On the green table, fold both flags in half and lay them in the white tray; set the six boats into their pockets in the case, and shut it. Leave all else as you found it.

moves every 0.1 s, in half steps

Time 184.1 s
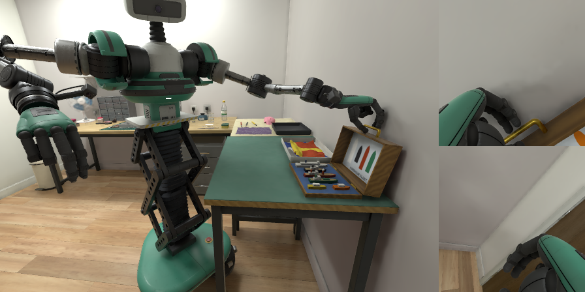C517 R427537331519597482570474434021t514529624i524565625m507565626r490540566l479539560e332471398 L615539401549587493414550512017t515470625i524437625m506438625r490460567l479461559e544507490

hold
Lm500498500
hold
Lt500497500i500503500m500501500
Lt500496499i500501500r500500499
Lt500492498i500503499m500503499r500500498l500500498
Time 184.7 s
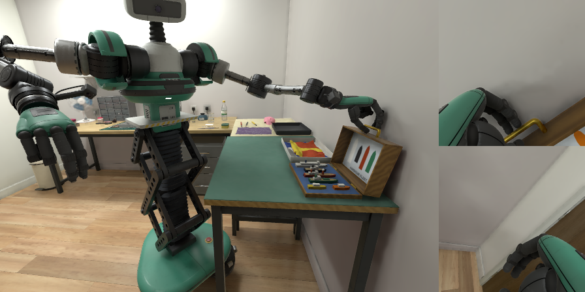C517 R427537331519597482570474434021t514529624i524565625m507565626r490540566l479539560e332471398 L615539401549587493414550512013t515466624i524438625m506439625r490460566l479461559e544507490

Lt501488496i499505498m500505498r500500497
Lt501490497r500500497l501500497
L500500500r500500497
L497498501500500500500r500500497l501499498
L488496501501500498500r500500497l500500498
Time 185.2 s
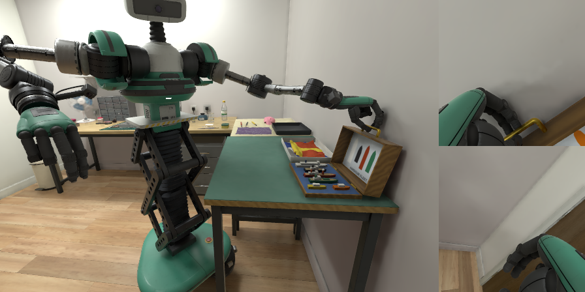C517 R427537331519597482570474434021t514529624i524565625m507565626r490540566l479539560e332471398 L615539401549587493414550512005t516461623i523441624m506442624r490460562l479460556e544507490

L480494502500500496500i500502500m500503499r500500497l500500498
L465490504500500496500r500500497l500500498
L452488505499500493500l500499498
L438490508500500491500t500495499r500499498l500499498
L428494510499500488500t500496499r500499498l500499498
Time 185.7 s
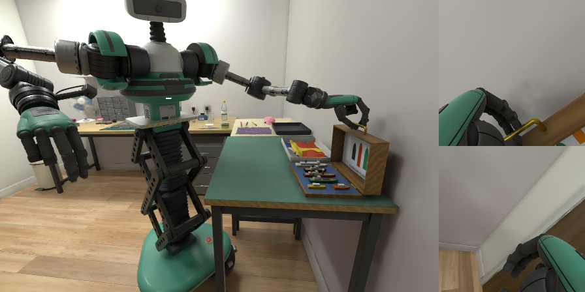C517 R427537331519597482570474434021t514529624i524565625m507565626r490540566l479539560e332471398 L604537403555583492418555512005t515461623i523442624m507442624r491459558l479459553e544509494

L419500510499500488500t500497500i500501500m500502500e498510523
L412508512499500488500t500498499r499499499e496512518
L410516511499500487500t500499500i500499500m500501500r499498500l500500501e493518512
L412524512499500487500t500499500r499499502
L415534511499500487500t500501500i500499500m499500500r500500503l500501503
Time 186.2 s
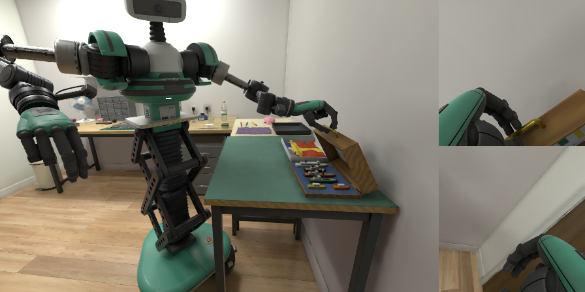C517 R427537331519597482570474434021t514529624i524565625m507565626r490540566l479539560e332471398 L582540406564576491425565511007t515463624i523441625m507442625r490458558l478459553e542513499

L419544510499500488500r500501504l501501503
L424552508499500487500l501501503
L431558509499500487500r500501503l501501502
L437564509499500487500t500499500l500501502e475532487
L442568507499500488500t500498500i500501500l500500501e474532484
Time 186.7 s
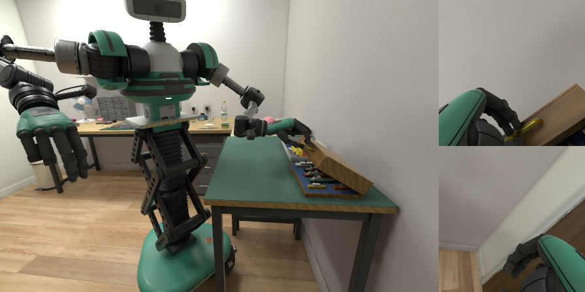C517 R427537331519597482570474434021t514529624i524565625m507565626r490540566l479539560e332471398 L564554409572568490433573510008t515464624i523441625m506442625r490459563l479461557e537522497

L451570507499500488500t500497500m501501500e470532483
L460570507499500488500t500498500r500500499l500499499e468532484
L470560504499500488500t500499500e471528485
L479552504499500493500e475524487
L486538503500500496500r500500501l501500501
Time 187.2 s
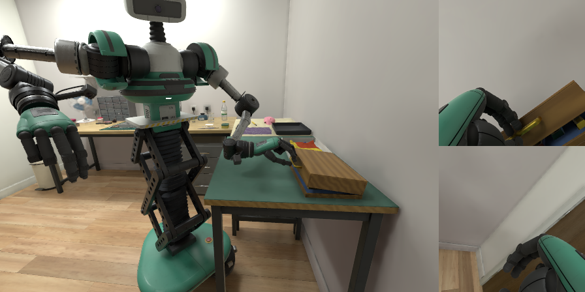C517 R427537331519597482570474434021t514529624i524565625m507565626r490540566l479539560e332471398 L556570410578561489439579509006t515463624i523442625m507442625r490460562l478460556e529530493

L493528501500500496500l501501501
L495520502t500500499i500499501
L497512501r500500501l500500501
L498506499t500503500m500498500r500500502l500500502
Lt500503501
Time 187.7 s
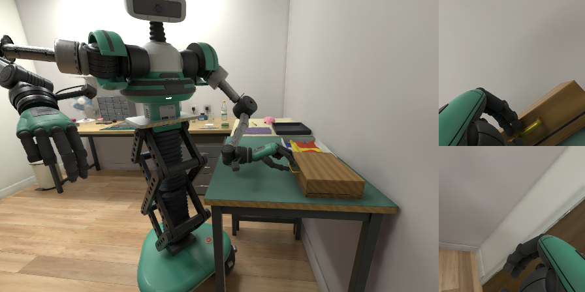C517 R427537331519597482570474434021t514529624i524565625m507565626r490540566l479539560e332471398 L555574410579560489441580509010t515466624i523440626m507442625r490460564l479461558e527532492

L500500500m500498501r500500502
Ll500500501
Lr500500501
hold
Lt500504500i501495500m500495500
Lt500505500
hold
Lt500501500
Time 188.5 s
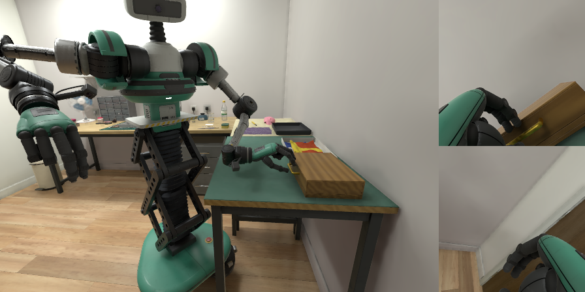C517 R427537331519597482570474434021t514529624i524565625m507565626r490540566l479539560e332471398 L555574410579560489441580509021t515472625i524436626m507436626r490460566l478461559e527532492

hold
hold
L497496501
L493494501
L486490503
L477484503
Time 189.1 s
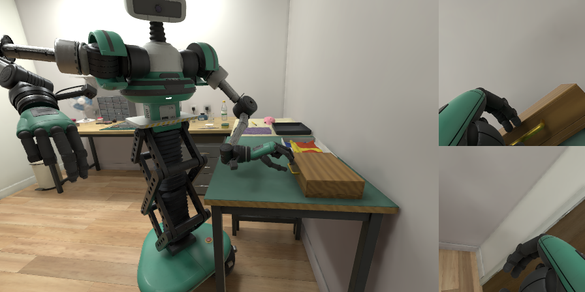C517 R427537331519597482570474434021t514529624i524565625m507565626r490540566l479539560e332471398 L553572410579560489441580509021t515471625i524436626m507435626r490460566l478461559e527532493

L468474503e492510509
L461466505e482520516
L454456506e476524520
L451444507e474524519
L454438506e473524517
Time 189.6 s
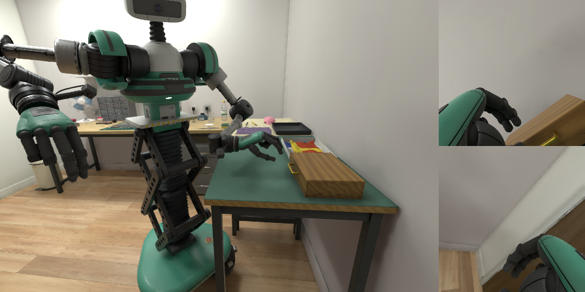C517 R427537331519597482570474434021t514529624i524565625m507565626r490540566l479539560e332471398 L542561412579560489440580509021t515471625i524436626m507435626r490460566l478461559e523536496

L461442505e472524514
L475456502e476520509
L488478501
hold
hold
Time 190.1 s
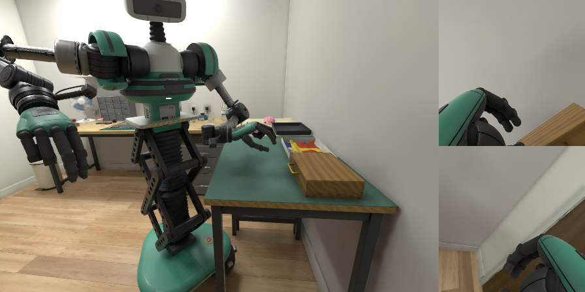C517 R427537331519597482570474434021t514529624i524565625m507565626r490540566l479539560e332471398 L538554412579560489440580509021t515471625i524436626m507435626r490460566l478461559e518540499

hold
hold
hold
hold
hold
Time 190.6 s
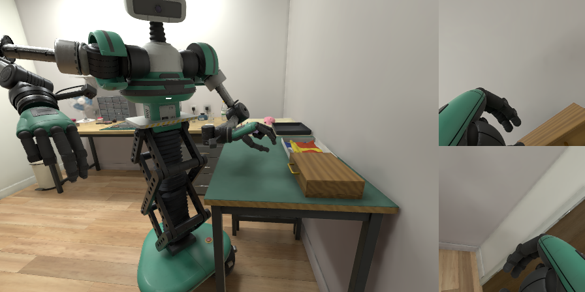C517 R427537331519597482570474434021t514529624i524565625m507565626r490540566l479539560e332471398 L538554412579560489441580509021t515471625i524436626m507435626r490460566l478461559e518540499

hold
hold
hold
hold
hold
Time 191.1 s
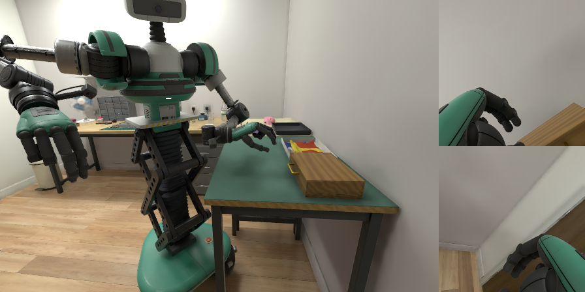C517 R427537331519597482570474434021t514529624i524565625m507565626r490540566l479539560e332471398 L538554412579560489441580509021t515471625i524436626m507435626r490460566l478461559e518540499

done
